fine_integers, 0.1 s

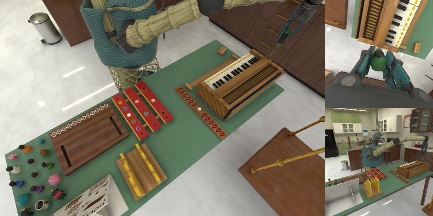R 965 -79 319, -1 1 -100, -77 64 1, 30. Base. Camera 481 -998 890, -12 47 -87, 97 23 -1
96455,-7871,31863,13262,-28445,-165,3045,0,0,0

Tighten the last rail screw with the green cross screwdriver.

96581,-7932,32288,17021,-26358,-34,0,5,6,0
